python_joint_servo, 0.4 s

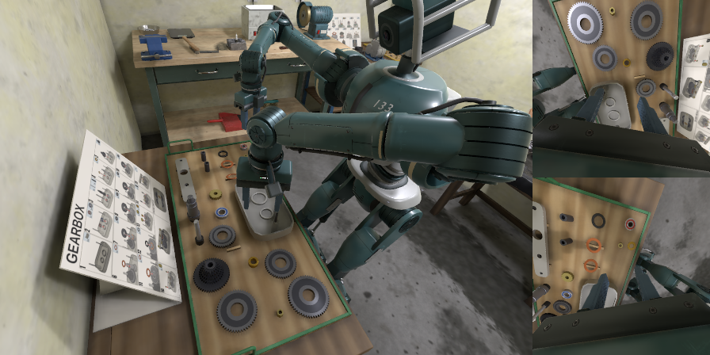R joints 130 64 -124 127 -75 82 -62, 353 -261 186, 0 1 -100, -88 -48 0, 46. L joints 129 28 -126 99 -57 72 -59, 457 132 216, 0 0 -100, 91 -41 0, 60. Torso joints 363. Base. Camera 622 505 676, -31 -67 -68, -93 36 7
right.servo_j([2.270, 1.117, -2.165, 2.209, -1.302, 1.438, -1.081])
right.gripper.move(0.046)
left.servo_j([2.247, 0.484, -2.202, 1.724, -0.998, 1.258, -1.036])
left.gripper.move(0.060)
torso.move(0.363)
base.move(0.000, 0.000, 0.000)

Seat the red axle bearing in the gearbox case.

right.servo_j([2.012, 1.354, -2.136, 2.181, -1.568, 1.408, -0.878])
right.gripper.move(0.043)
left.servo_j([2.066, 0.399, -2.194, 1.484, -1.053, 1.237, -0.752])
